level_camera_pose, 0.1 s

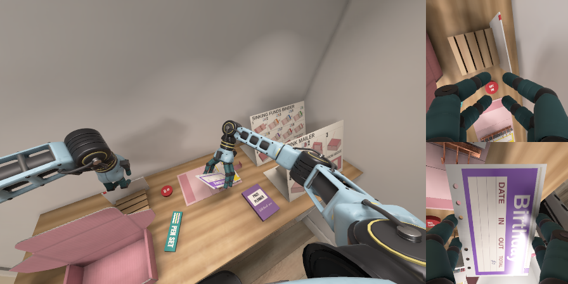R 21 536 349, -27 79 -56, 75 -19 -64, 100, tips 19 -58 132, 19 58 133, -19 58 133, -19 -58 133. L -321 436 283, -19 95 26, -24 -30 92, 14, tips 18 15 131, 19 -16 131, -19 -15 131, -19 15 131. Base. Camera 1484, 0 68 73, 100 0 0
R505634337473579444575481436100t500500500i500500500m500500500r500500500 L420609321481595526476470592014t500500500i500500500m500500500r500500500 B500500500

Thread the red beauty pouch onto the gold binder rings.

R513641338478584450585491449085t500511502i500481503m500480503r500519503 L406613323490598514463483591014i500500499
